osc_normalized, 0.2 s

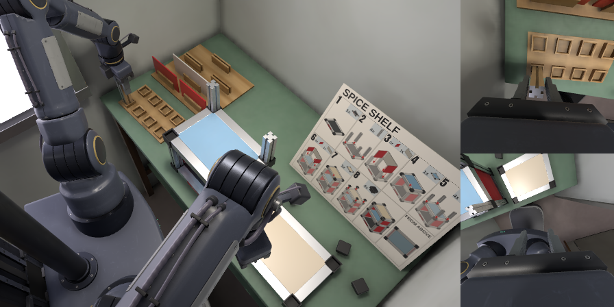R 303 -170 1145, 0 0 -100, 1 -100 0, 42. L 218 543 866, 0 0 -100, 35 -94 0, 33. Base. Camera 211 -342 1746, 22 49 -85, 92 -40 0

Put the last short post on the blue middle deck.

[0.000, 0.000, 0.000, 0.000, 0.000, 0.000, 0.23, -0.002, -0.001, 0.001, 0.006, -0.002, 0.000, 0.99, 0.000, 0.000, 0.000]
